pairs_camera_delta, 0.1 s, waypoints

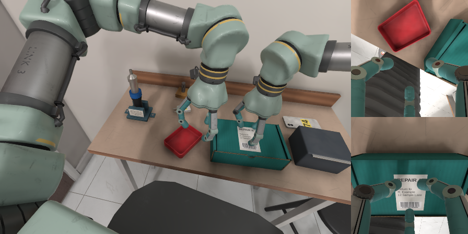R 230 34 520, 0 68 73, 79 45 -42, 50, tips 0 -23 147, 20 11 147, -45 26 147. L 67 27 462, -8 75 65, 68 -43 59, 60, tips 0 38 147, 33 -19 147, -32 -19 146. Base. Camera 1310, 0 -69 -73

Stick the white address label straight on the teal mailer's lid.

R: position x=+1 y=+4 z=+9 rotation rx=+1.1 ry=+0.1 rz=-0.1 grip=-1 thumb thumb_x=+0 thumb_y=+0 thumb_z=+0 index index_x=+0 index_y=+0 index_z=+0 middle middle_x=+1 middle_y=-1 middle_z=+0 | L: position x=+0 y=+0 z=+1 rotation rx=+0.4 ry=+0.2 rz=-0.5 grip=+1 thumb thumb_x=+0 thumb_y=+0 thumb_z=+0 index index_x=+0 index_y=+0 index_z=+0 middle middle_x=+0 middle_y=+0 middle_z=+0 | base forward=+0 left=+0 turn_left=+0.0
